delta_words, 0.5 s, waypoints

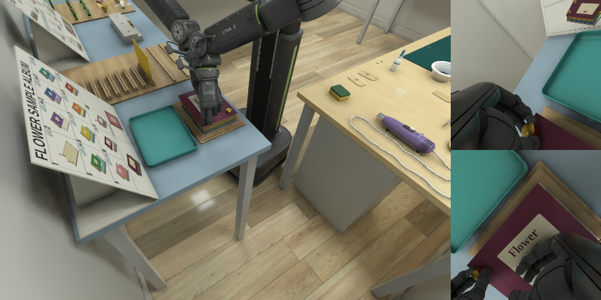R -55 482 629, 49 22 -85, -11 98 19, 18, tips 13 24 105, 20 55 105, 5 54 105, -8 34 56, -18 33 50. L -53 509 549, -1 100 2, -11 -2 99, 10, tips 12 -30 104, 20 -53 105, 5 -52 105, -8 -35 47, -18 -35 43. Base. Camera 1368, 1 77 64, 100 -1 0

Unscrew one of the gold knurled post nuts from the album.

R left 1 down 4 tipaway 0 open 5t500500500i500500499m500510501r500500500l499500500 L right 1 up 1 near 2 tipnear 1 cw 27 open 8t500505500i500497500m500497500r500501501l500500500 B500500500
